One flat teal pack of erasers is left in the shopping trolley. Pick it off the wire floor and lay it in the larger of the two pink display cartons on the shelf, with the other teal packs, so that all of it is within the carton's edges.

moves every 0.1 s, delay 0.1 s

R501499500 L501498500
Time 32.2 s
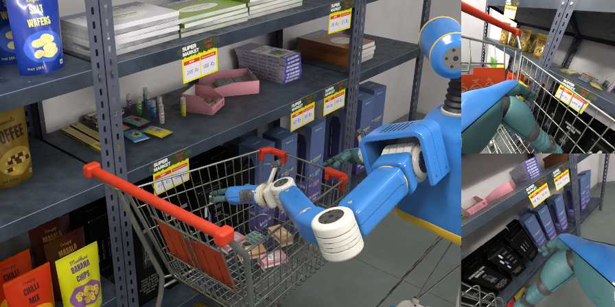C526 R580743723414550493511531594096t515488623i521606624m504606625e690754700 L497726651479548585597499524096t515512623i521394624m504394625e555689539

hold
L502499502500501500500
L504500506499502501500
L507501510498503501500
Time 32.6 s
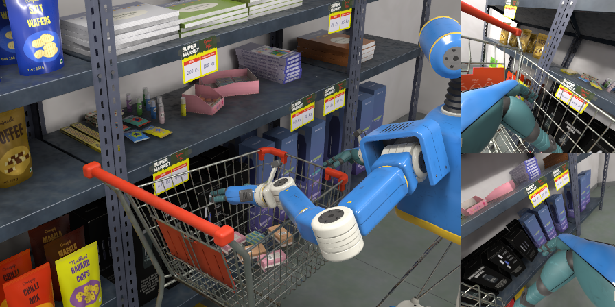C526 R580743723414550493511531594096t515488623i521606624m504606625e690754700 L498726652479548585597499524096t515512623i521394624m504394625e555689539

L509502514497505501500
L512503517496506501500
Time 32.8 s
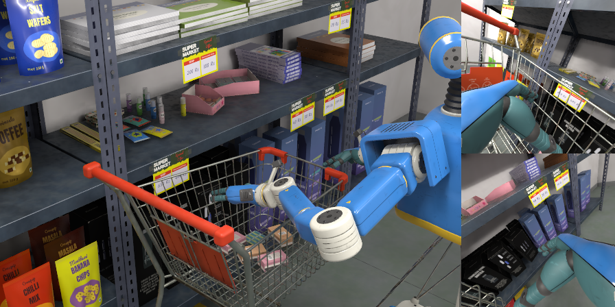C526 R580743723414550493511531594096t515488623i521606624m504606625e690754700 L499727653481549585598500522096t515512623i521394624m504394625e554689540

L513504520495508501500
L516504522494509502500
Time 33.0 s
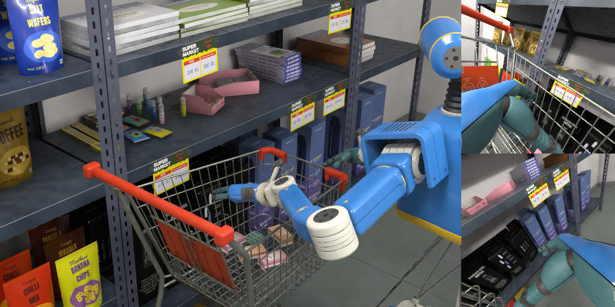C526 R580743723414550493511531594096t515488623i521606624m504606625e690754700 L501728657484551585598501518096t515512623i521394624m504394625e552690541

L517504524493510503500e484496515
L519504525492511504500e482493517
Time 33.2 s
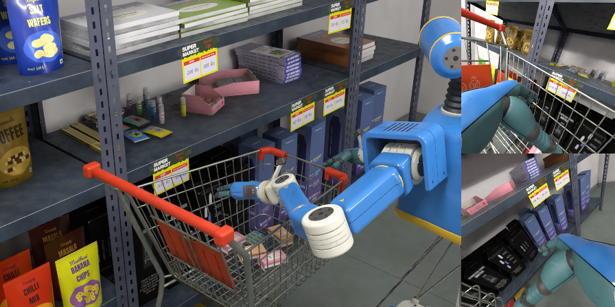C526 R580743723414550493511531594096t515488623i521606624m504606625e690754700 L503729661488554583599503512096t515512623i521394624m504394625e550690544

L520505525491512504500e482493518
L521505524490513505500e483493517
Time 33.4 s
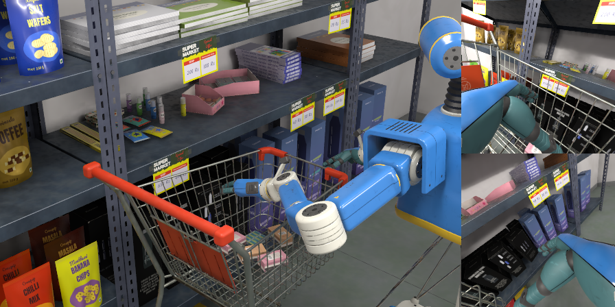C526 R580742723414550493511531594096t515488623i521606624m504606625e690754700 L507730666493558581600506505096t515512623i521394624m504394625e546689547

L521504523489514506500e483491518
L520504520489514507500e483486519
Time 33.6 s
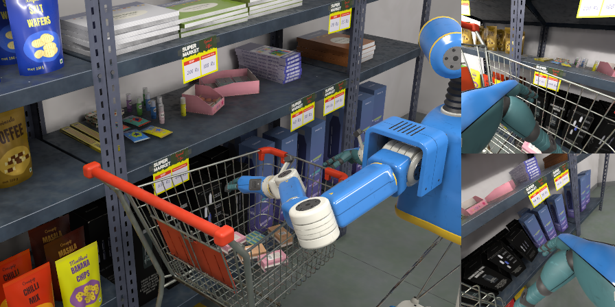C526 R580743723414550493511531594096t515488623i521606624m504606625e690754700 L511732670498563578599509496096t515512623i521394624m504394625e543688551

L518504518488513507500e483484520
L517504515487513508500e484483521
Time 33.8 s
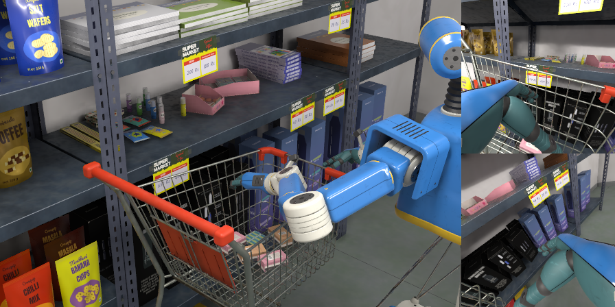C526 R580743723414550493511531594096t515488623i521606624m504606625e690754700 L515733674502569573598513485096t515512623i521394624m504394625e540686555

L515503511487513509500e486480520
L513502507487513510500e488478518
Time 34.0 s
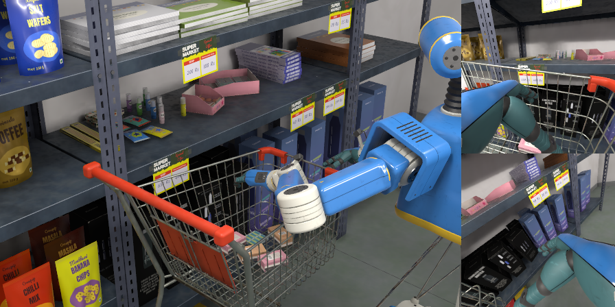C526 R580742723414550493511531594096t515488623i521606624m504606625e690754700 L519735677504575566596517475096t515512623i521394624m504394625e537683559

Re498502501 L510501505487512510500e490479515
Re499500501 L507501502486511510500e492480514
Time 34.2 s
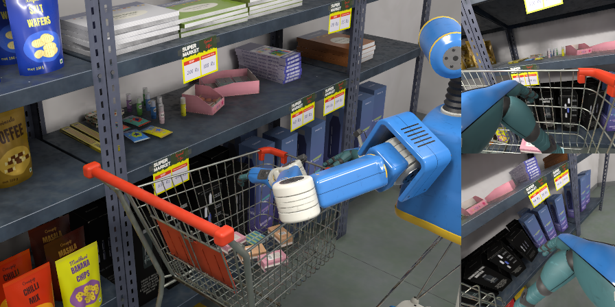C526 R580743723414550493511531594096t515488623i521606624m504606625e690754700 L521736679504581559592521466096t515512623i521394624m504394625e534678562

L505500499487510510500e494479513
Re501498499 L503499496487509510500e495478511
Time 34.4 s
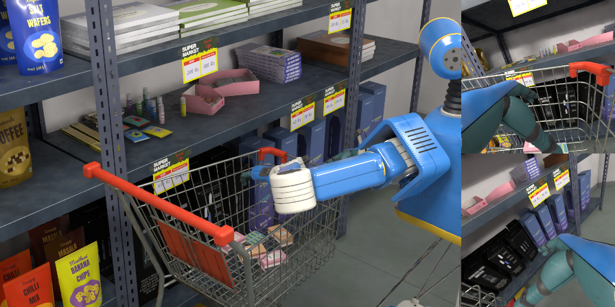C526 R580742723414550493511531594096t515488623i521606624m504606625e690755700 L522737679503586551587523457096t515512623i521394624m504394625e532675565

L500498494488508509500e497477509
L499497493488507509500e498480508
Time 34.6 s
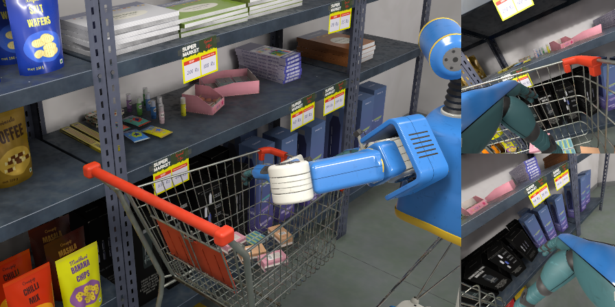C526 R580743723414550493511531594096t515488623i521606624m504606625e690755700 L523737678499590543583525449096t515512623i521394624m504394625e531670567

L498498492489507509500e499481506
L497497492490506508500e500483504
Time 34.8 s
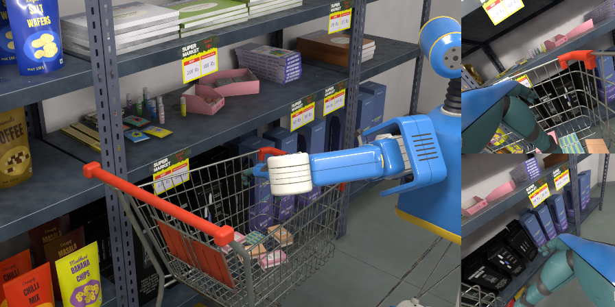C526 R580743723414550493511531594096t515488623i521606624m504606625e690754700 L522737677496593536578526443096t515512623i521394624m504394625e531666569

R501498500 L496495492491505507500e501484503
L497496491492504506500e502488502
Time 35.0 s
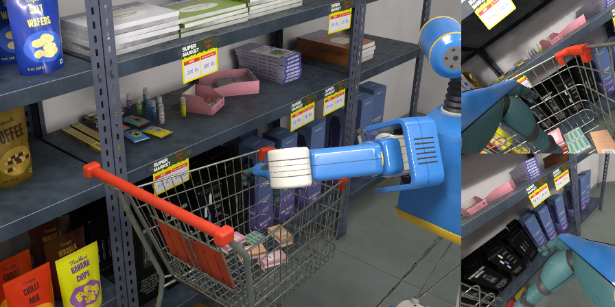C526 R580742724414550493511531594096t515488623i521606624m504606625e690754700 L521737675492595530574526438096t515512623i521394624m504394625e531662570

L497495492493503505500e502488502
L497496493494502504500e501489501
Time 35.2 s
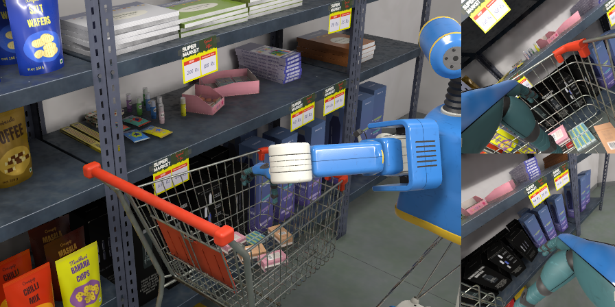C526 R580743723414550493511531594096t515488623i521606624m504606625e690754700 L520736673488596525571525434096t515512623i521394624m504394625e531660570

L498496494495502504500e501491501
L499497495496502503500e501494501
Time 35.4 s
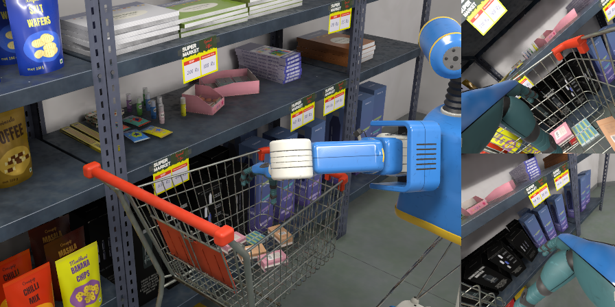C526 R580742723414550493511531594096t515488623i521606624m504606625e690754700 L519736671486597521569525432096t515512623i521394624m504394625e532658570

L500498497498501502500e501496501
L500498499499500501500e500498501
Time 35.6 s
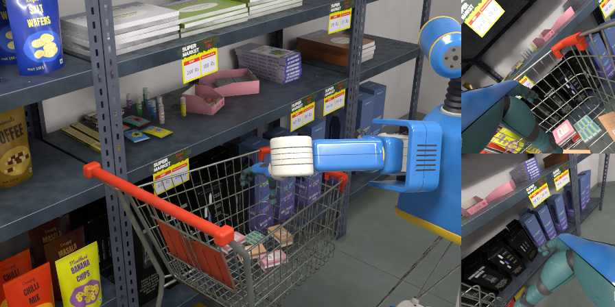C526 R580742723414550493511531594096t515488623i521606624m504606625e690754700 L519735670484597518568524431096t515512623i521394624m504394625e532656570

hold
L501498500
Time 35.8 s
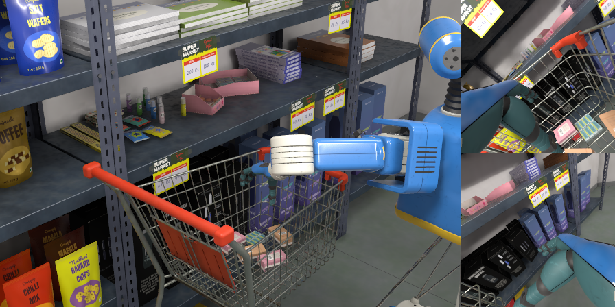C526 R580743723414550493511531594096t515488623i521606624m504606625e690754700 L518735670483597518568524430096t515512623i521394624m504394625e532656570

hold
hold
hold
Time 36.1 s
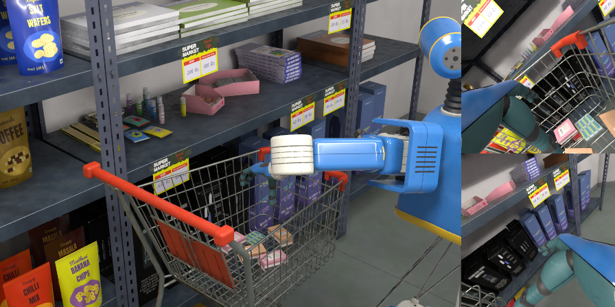C526 R580742723414550493511531594096t515488623i521606624m504606625e690754700 L518735670483597517568524430096t515512623i521394624m504394625e532656570

hold
L502497500
hold
L502497500
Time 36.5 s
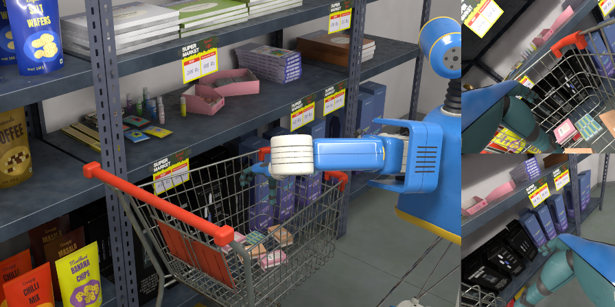C526 R580742723414550493511531594096t515488623i521606624m504606625e690754700 L518735670483597517568524430096t515512623i521394624m504394625e532656570

hold
hold
L503505503499500500500
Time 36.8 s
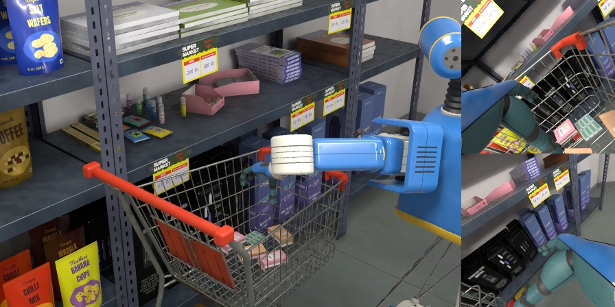C526 R580742723414550493511531594096t515488623i521606624m504606625e690754700 L519735670483597517568524430096t515512623i521394624m504394625e532656570

L506514507499500499500
L509524512498500498500
